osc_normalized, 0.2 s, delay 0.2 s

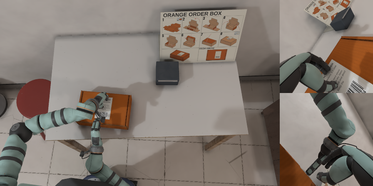R 451 -1 113, 91 -1 -42, 42 5 91, 19, tips 12 23 104, 17 55 105, 4 55 105. L 555 -6 92, 4 -1 -100, -97 26 -4, 28, tips 13 -18 105, 18 -59 105, 3 -60 105. Base. Camera 186 -262 1326, 34 6 -94, 12 -99 -3

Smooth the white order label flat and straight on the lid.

[-0.141, -0.163, 0.018, 0.041, 0.005, 0.000, 0.51, 0.000, 0.000, 0.000, 0.000, 0.000, 0.000, 0.000, 0.000, 0.000, -0.030, -0.015, 0.106, -0.001, 0.006, 0.026, 0.34, 0.000, 0.000, 0.000, 0.000, 0.000, 0.000, 0.000, 0.000, 0.000, 0.000, 0.000, 0.000]
